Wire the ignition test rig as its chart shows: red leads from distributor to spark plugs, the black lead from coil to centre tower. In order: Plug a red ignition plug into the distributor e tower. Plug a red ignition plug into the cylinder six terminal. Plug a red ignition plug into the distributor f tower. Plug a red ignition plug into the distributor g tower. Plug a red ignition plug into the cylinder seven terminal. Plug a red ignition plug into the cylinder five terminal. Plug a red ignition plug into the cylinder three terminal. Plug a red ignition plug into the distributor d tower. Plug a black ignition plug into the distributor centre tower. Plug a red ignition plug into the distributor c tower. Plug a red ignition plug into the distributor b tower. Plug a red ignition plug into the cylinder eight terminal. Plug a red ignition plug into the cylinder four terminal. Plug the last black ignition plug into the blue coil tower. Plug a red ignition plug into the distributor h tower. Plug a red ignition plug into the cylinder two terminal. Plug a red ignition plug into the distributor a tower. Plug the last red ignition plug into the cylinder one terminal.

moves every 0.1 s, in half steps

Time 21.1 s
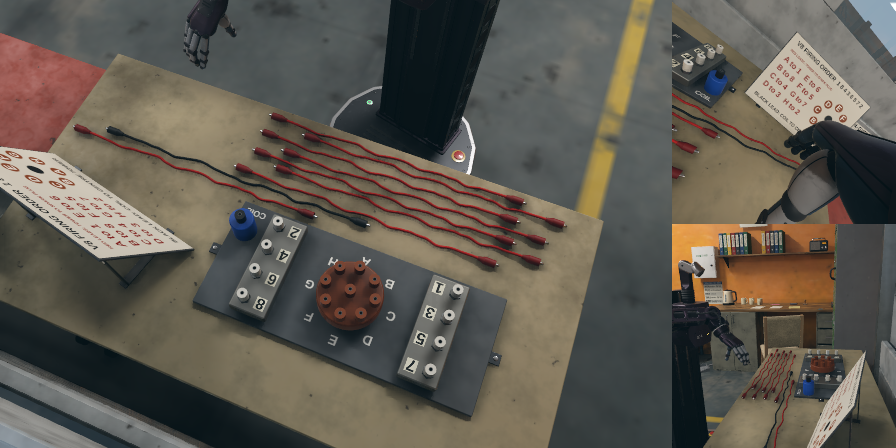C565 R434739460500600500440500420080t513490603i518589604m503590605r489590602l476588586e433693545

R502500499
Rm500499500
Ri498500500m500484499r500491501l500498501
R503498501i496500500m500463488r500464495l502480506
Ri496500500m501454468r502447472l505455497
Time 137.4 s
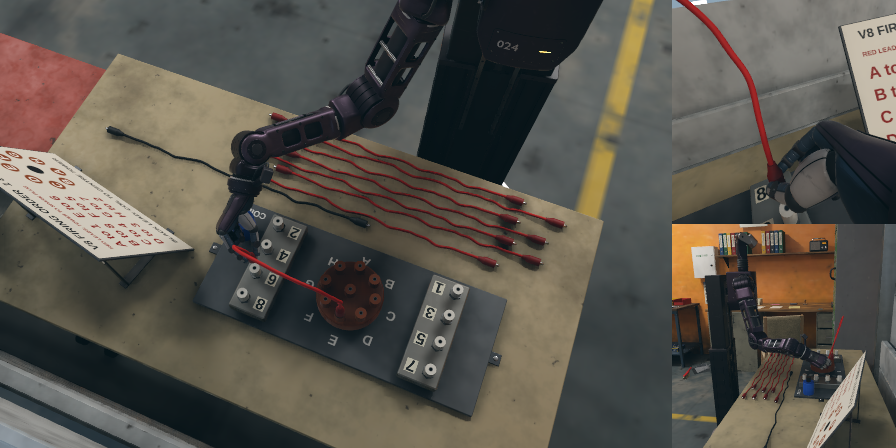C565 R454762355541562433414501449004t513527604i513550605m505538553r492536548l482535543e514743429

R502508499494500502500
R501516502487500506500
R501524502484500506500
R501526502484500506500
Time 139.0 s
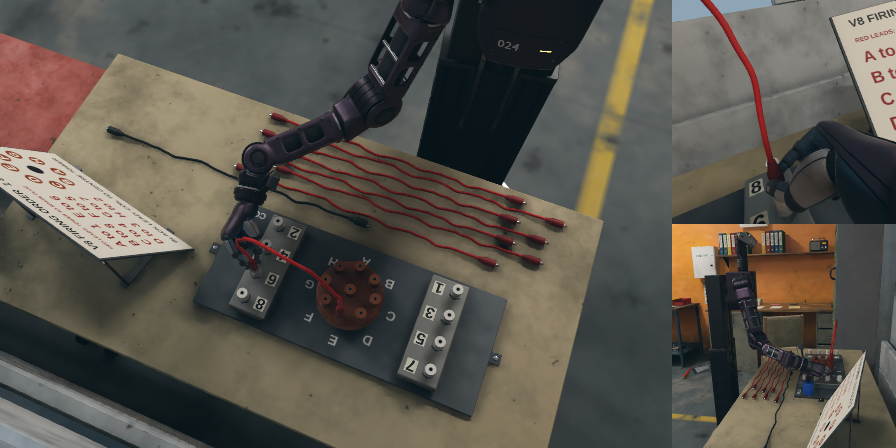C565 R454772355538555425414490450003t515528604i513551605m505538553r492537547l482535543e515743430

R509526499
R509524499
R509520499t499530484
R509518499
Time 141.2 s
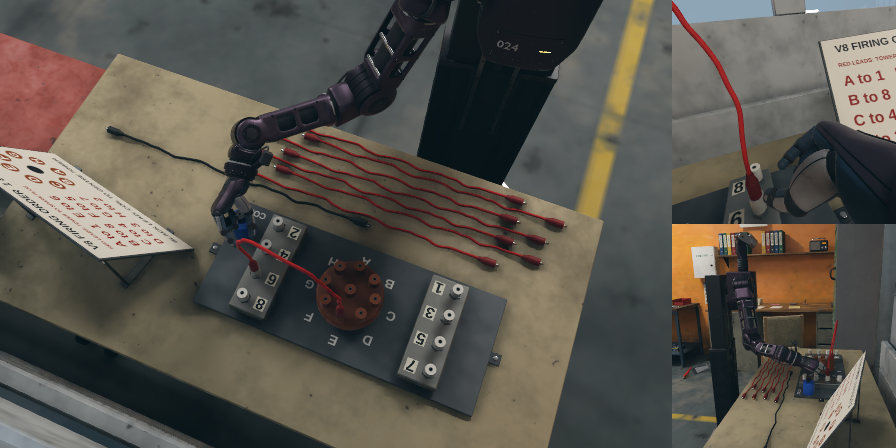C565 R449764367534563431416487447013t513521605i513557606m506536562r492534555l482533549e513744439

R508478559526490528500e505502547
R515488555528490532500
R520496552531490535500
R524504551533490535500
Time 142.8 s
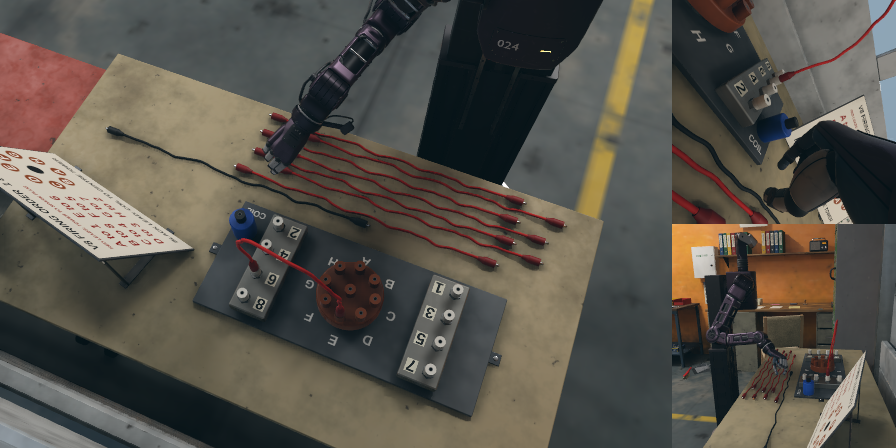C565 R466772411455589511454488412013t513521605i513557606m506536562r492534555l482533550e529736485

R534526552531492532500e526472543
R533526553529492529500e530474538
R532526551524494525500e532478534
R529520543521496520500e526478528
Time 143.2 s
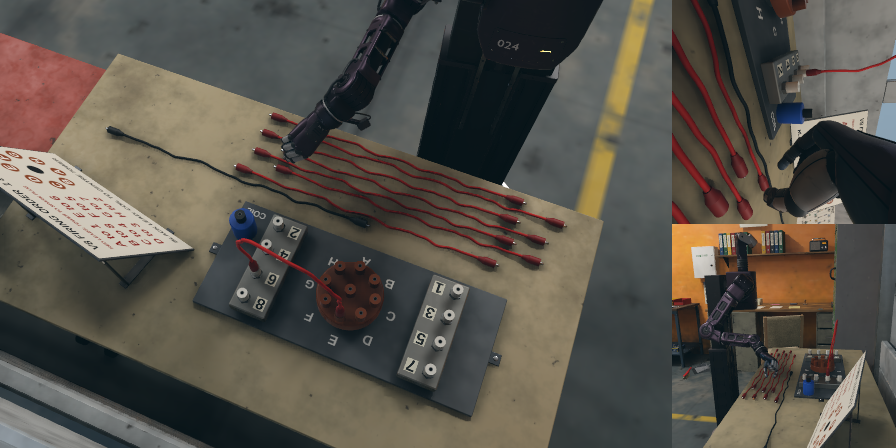C565 R471777423437574524461496408013t513521605i513557606m506536562r492534555l482533550e536730493

R527514533514496514500e514480522
R519510521508498509500e506484516
R508506509505500504500
hold
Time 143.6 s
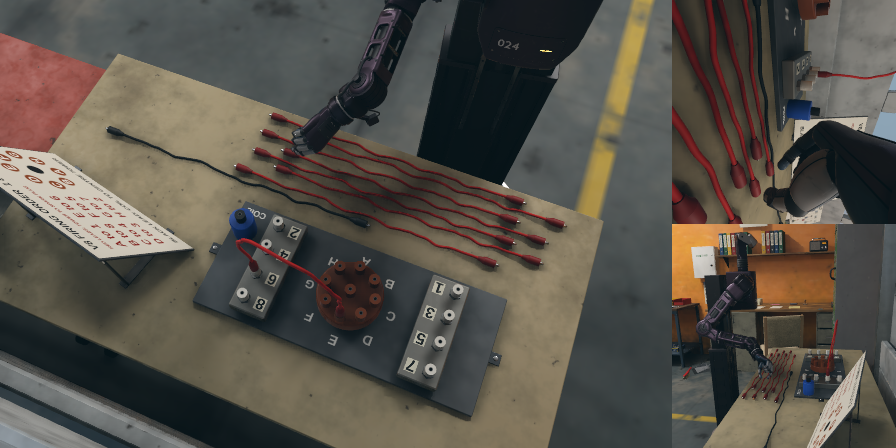C565 R475779428431567528462500407013t513521605i513557606m506536562r492534555l482533550e538727496

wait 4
R501500497
hold
hold
R501500497
hold
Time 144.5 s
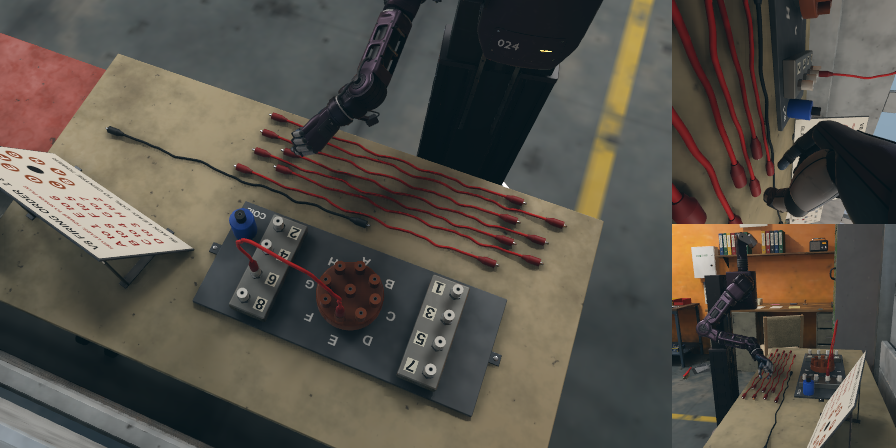C565 R474779428432567528462500407013t513521605i513557606m506536562r492534555l482533550e537727496

hold
R496514501t500502500i500498500e487500502
R489530502e474500501
R488542503e469502497
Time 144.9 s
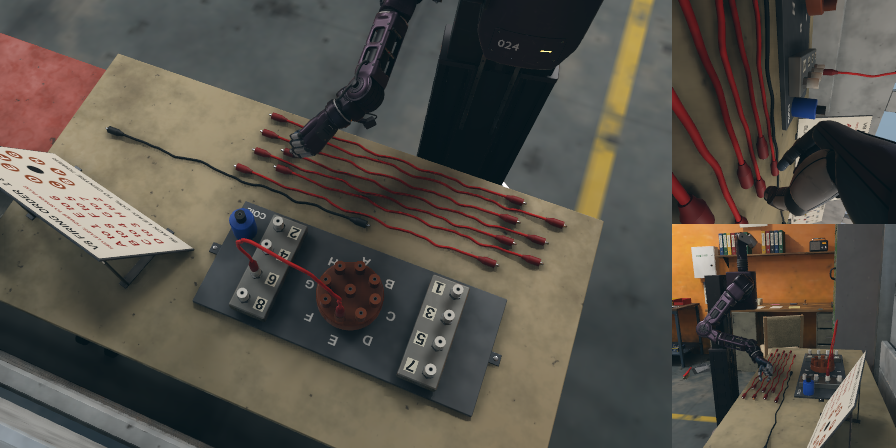C565 R473783428431567528462500407010t513523605i513556606m506536562r492534555l482533550e535728496

R489546502e473504492
R491542501e485508488
R496536501e497510488
R497526499498500501500e501508490
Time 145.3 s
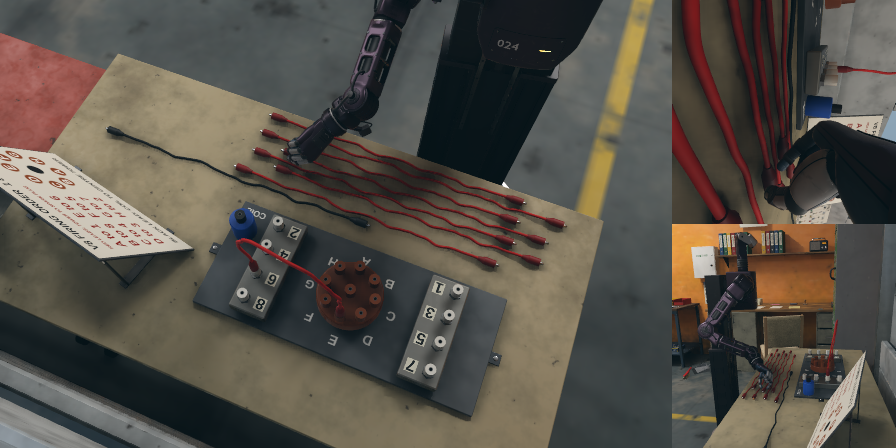C565 R471791429431567528462500407010t513523604i513555606m506536562r492534555l482533550e532729494

R498518501e501506494
R499510498e501504497
Re499502498
hold
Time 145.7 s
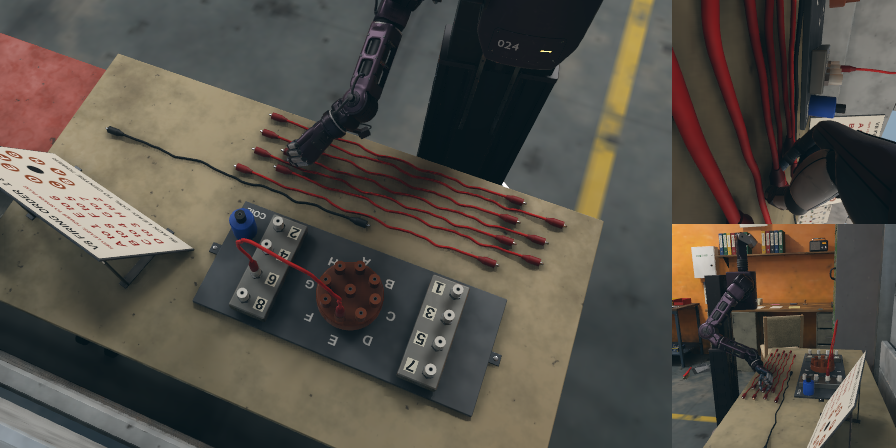C565 R471793429431567528462499407010t513523604i513555606m506536562r492534555l482533550e532730493

hold
hold
Ri499501499
Rt500504500i500494500
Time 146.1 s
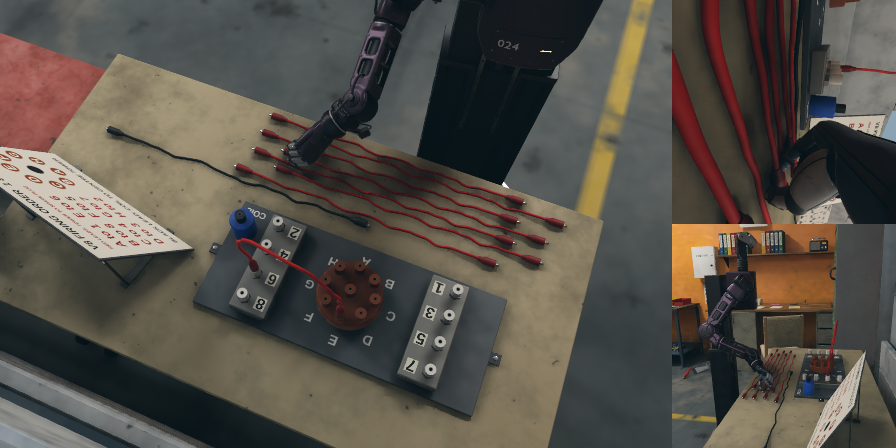C565 R471793429431567528462499407010t513523605i513555605m506536562r492534555l482533550e532730493

Rt500505500i500495500
Rt500505500i501495500
Rt500505499i501494498
Rt501514495i503484494m500500498r500500498l500500498
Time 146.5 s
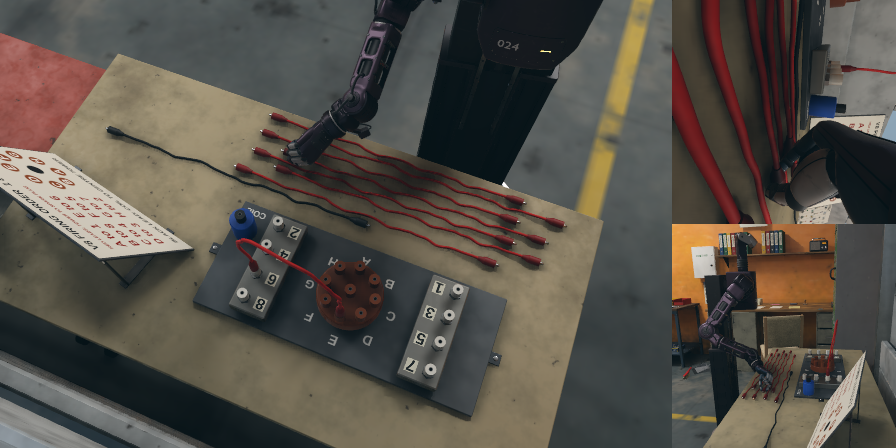C565 R471793429431567528462499407006t513526605i513552606m506536562r492534555l482533550e532730493

Rt502523490i504476489m500500497
R502494499t503526488i505475487r500500497
R502488499i504474488m500500497l501500498
R501474494498500497500i504474487r500500498
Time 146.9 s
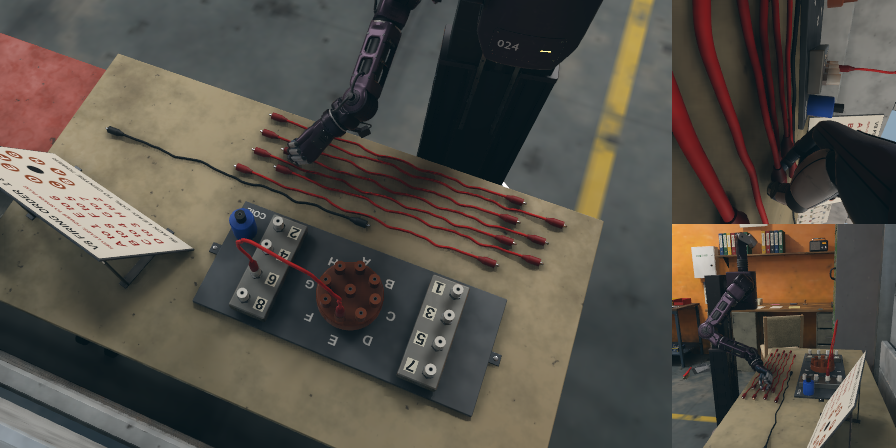C565 R471791429431567528462499407003t512528604i513551605m506537559r492534552l483533547e532730493

R501456487492502491500m500500497r500500498l501500498
R501440468484506484500r500500498l500500498
R505434443476510475500
R509436420472512468500t504524490m500500498r499500498l500500498
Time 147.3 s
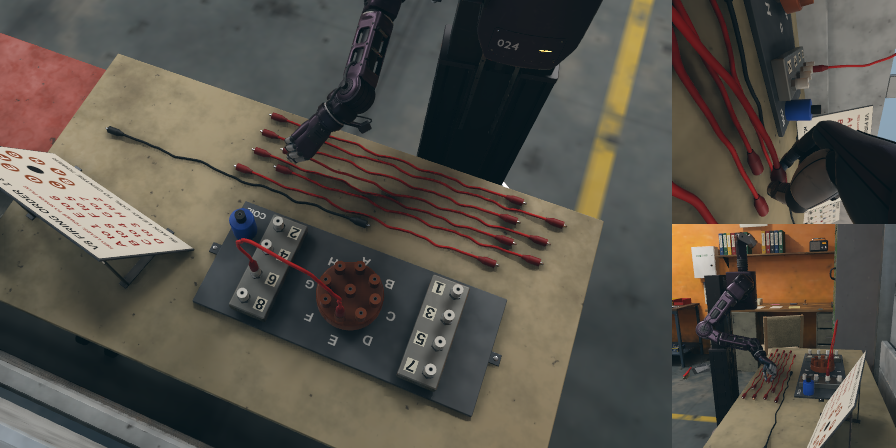C565 R472780421443579521457493410003t512528604i514551605m506537556r492534550l483533545e526727495

R512444406467512465500
R513452400466512463500
R514460402464512461500m500501498r500501499l500501499e457526447
R514464402464512461500e460528440
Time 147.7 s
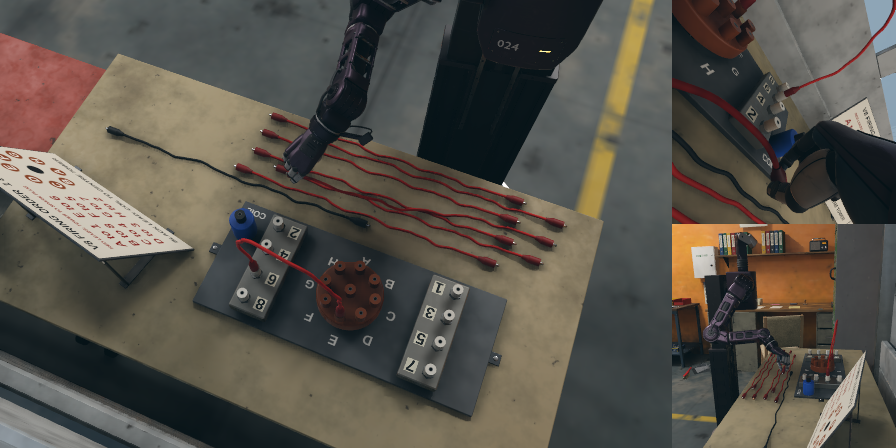C565 R475771401467594505447485417003t512528604i514550605m506537554r492534548l482533544e517731486

R512470403466512460500e471530435
R514472402466512460500e481530431
R515474403467512462500r500501499l500501499e487528430
R514476406467514462500e492528431
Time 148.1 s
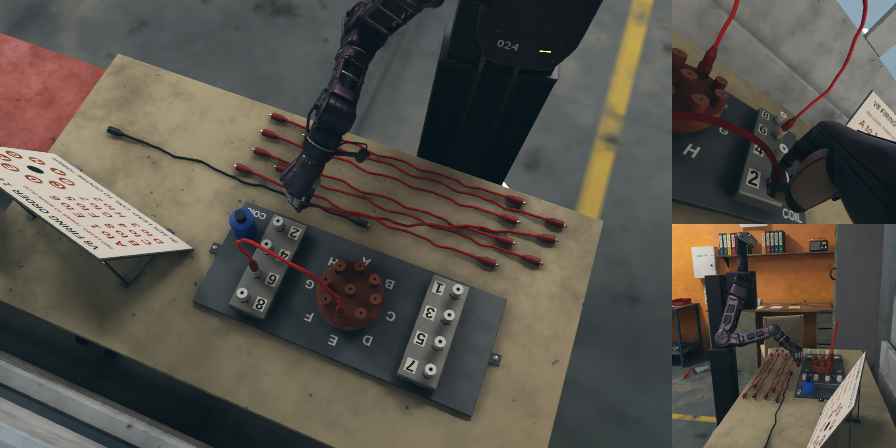C565 R479766381494599484435484426004t512528604i514550605m506538553r492535547l482534543e513738472

R514478409466512460500
R514480409465512458500
R514482409465512458500
R516486412468512459500
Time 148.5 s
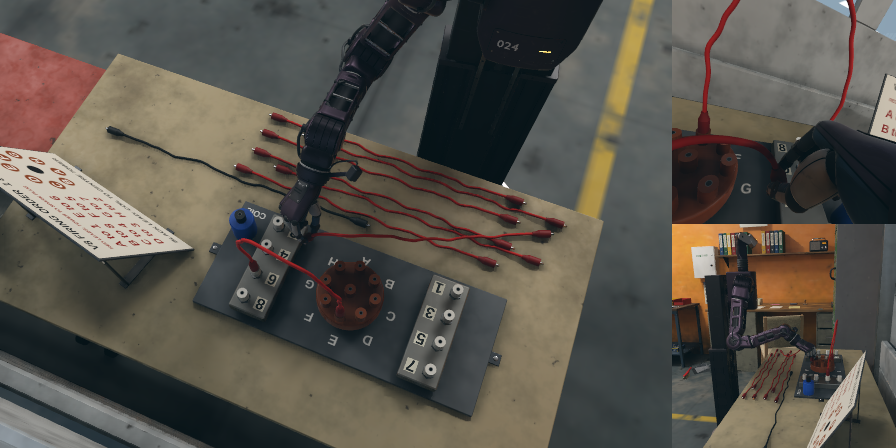C565 R482762364517592464426488434004t512527604i514550605m506538553r492535547l482535543e513742458

R516488412468512459500
R517492414469510461500
R520492415472508466500t505525489r500501500
R521494423478508474500
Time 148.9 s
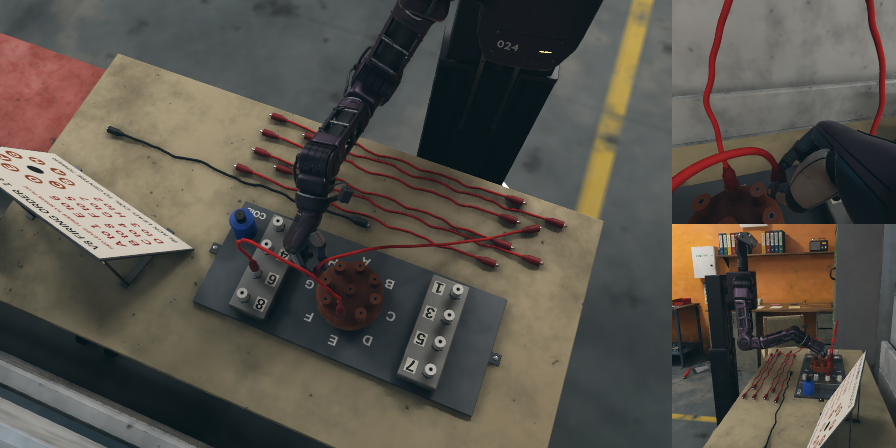C565 R487760344539573443419497442004t512527604i514550605m506538553r492536547l482535542e517745444

R519496439485506481500
R515498461492504491500
R508498480
R504498495
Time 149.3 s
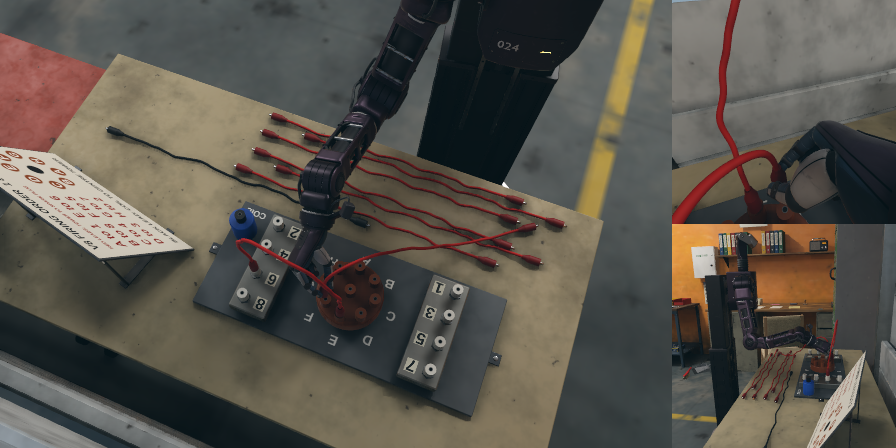C565 R489759337541567438417499444004t512527604i514550605m506538553r492536547l482535542e520746436

R501498502500500500500
hold
hold
Rt506525489
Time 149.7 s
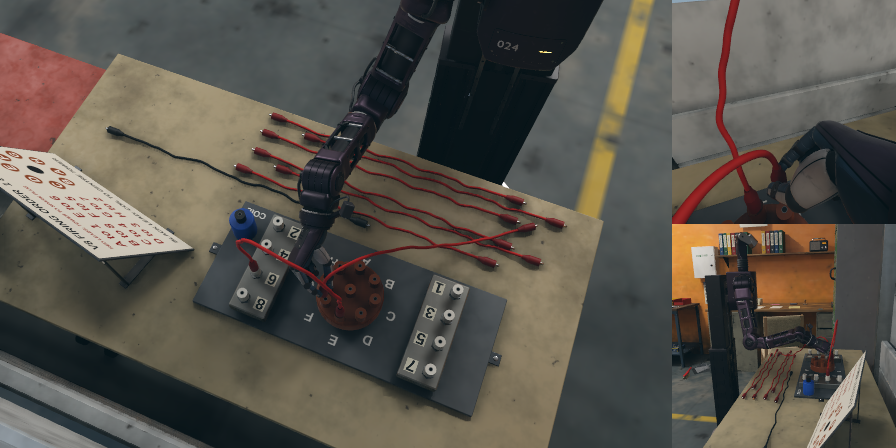C565 R489759337542567438417499444004t512527604i514550605m506538553r492536547l482535542e520746436

hold
R503500501
R504500502
hold
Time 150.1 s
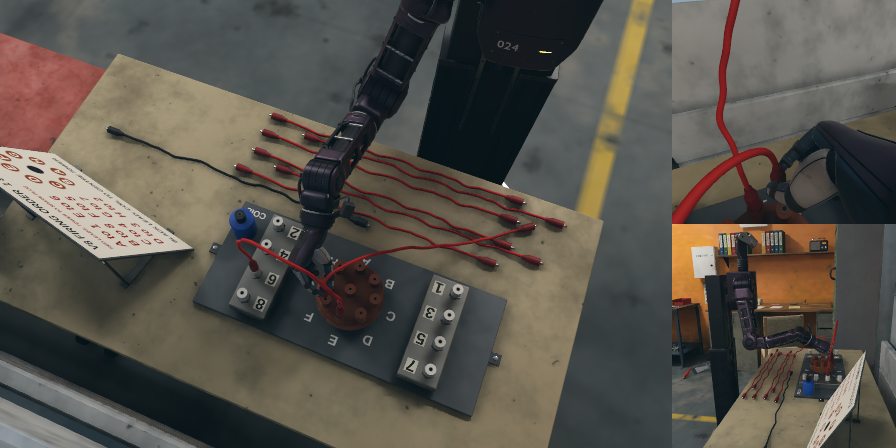C565 R489759337542567438417499444004t514527604i514550605m506538553r492536547l482535542e520746437

hold
hold
hold
hold
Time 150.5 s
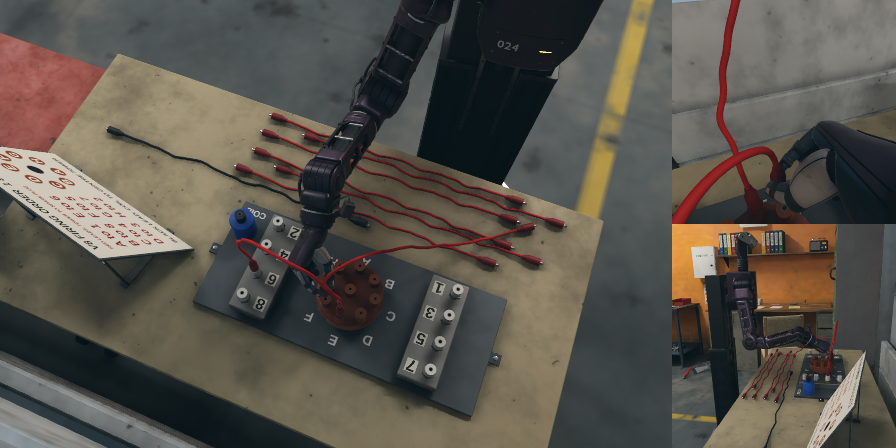C565 R489759337542567438417499444004t514527604i514550605m506538553r492536547l482535542e520746437

hold
hold
hold
hold
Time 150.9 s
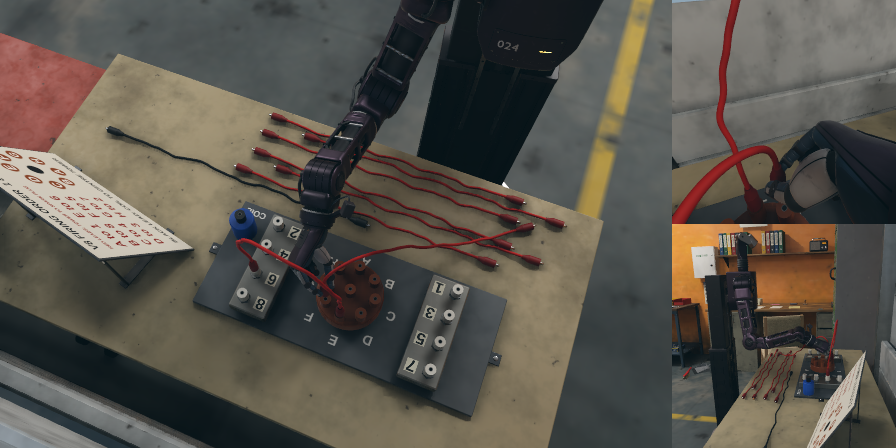C565 R489759337542567438417499444004t514527604i514550605m506538553r492536547l482535542e520746437

hold
hold
hold
hold
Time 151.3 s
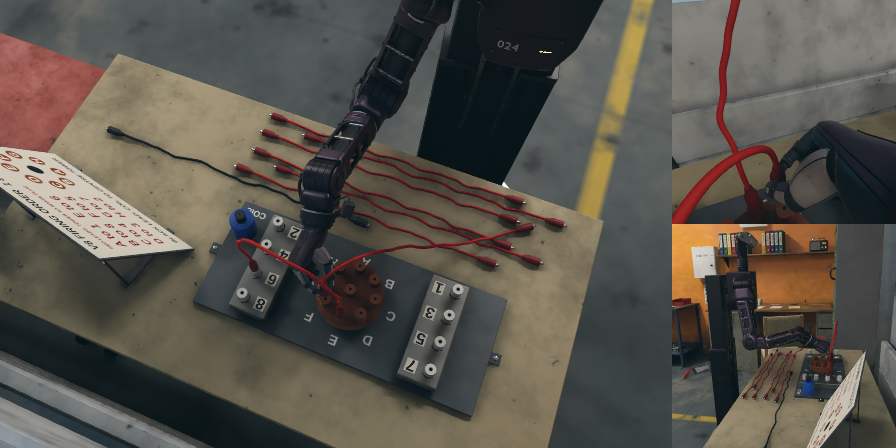C565 R489759337542567438417499444004t515527604i514550605m506538553r492536547l482535542e520746437

hold
hold
hold
hold
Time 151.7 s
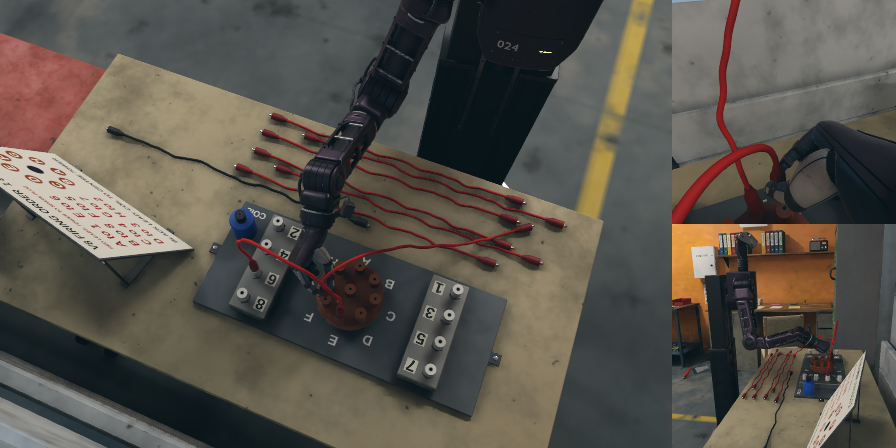C565 R489759337542567438417499444004t515527604i514550605m506538553r492536547l482535542e520746437

hold
hold
hold
hold
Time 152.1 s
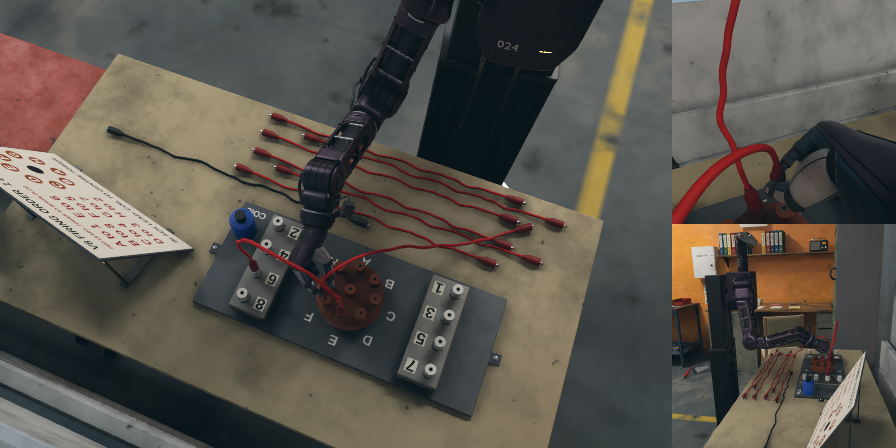C565 R489759337542567438417499444004t515527604i514550605m506538553r492536547l482535542e520746437

hold
hold
hold
Rt502525489
